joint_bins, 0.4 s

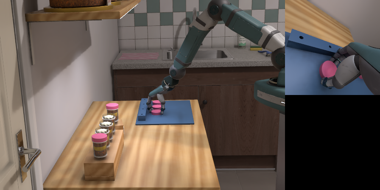R joints 62 52 98 -7 0, 363 -538 23, 0 0 -100, 47 -88 1, 47, tips 15 16 124, 22 78 125, 4 77 125. Torso joints 696. Base. Camera 1238 1236 643, -40 -88 -26, -91 42 -3

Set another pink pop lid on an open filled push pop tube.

126 114 134 137 128 85 128 128 128 128 128 128 128 128 128 128 128 128 128
